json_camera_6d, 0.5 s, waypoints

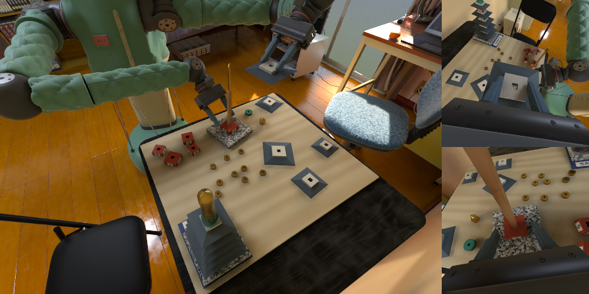R 14 -110 753, 55 82 16, -71 56 -42, 68. L 151 -250 584, -55 80 24, -62 -59 51, 49. Camera 1319, -4 -64 -77
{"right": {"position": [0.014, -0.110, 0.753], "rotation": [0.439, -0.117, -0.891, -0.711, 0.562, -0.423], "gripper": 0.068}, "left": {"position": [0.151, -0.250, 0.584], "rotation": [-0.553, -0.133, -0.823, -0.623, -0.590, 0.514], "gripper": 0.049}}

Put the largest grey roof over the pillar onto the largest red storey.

{"right": {"position": [-0.062, -0.096, 0.693], "rotation": [0.539, -0.213, -0.815, -0.529, 0.668, -0.524], "gripper": 0.063}, "left": {"position": [0.067, -0.279, 0.541], "rotation": [-0.531, -0.122, -0.839, -0.656, -0.567, 0.498], "gripper": 0.044}}
